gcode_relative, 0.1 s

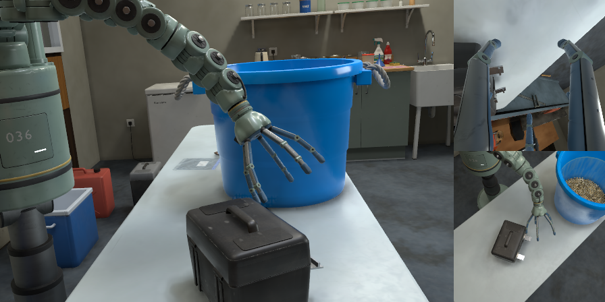R 590 449 181, 57 15 -81, 74 33 58, 182, tips 0 -100 192, 95 -31 192, 59 81 191, -59 81 192, -95 -31 191. Camera 1245 -320 531, -73 64 -25, 67 74 -7

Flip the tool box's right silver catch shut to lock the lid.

G91 G1 X-4.6 Y6.1 Z-18.1 A1.2 B0.8 C-0.1 S182.3
